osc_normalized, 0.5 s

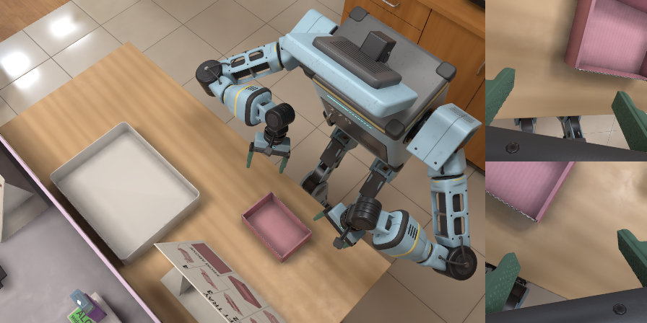R 367 -132 150, 37 8 -93, 64 -74 19, 100. L 388 167 150, 17 -33 -93, -4 -94 32, 100. Base. Camera 916 399 1519, -32 -38 -87, -72 69 -3

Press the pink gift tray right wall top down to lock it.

done
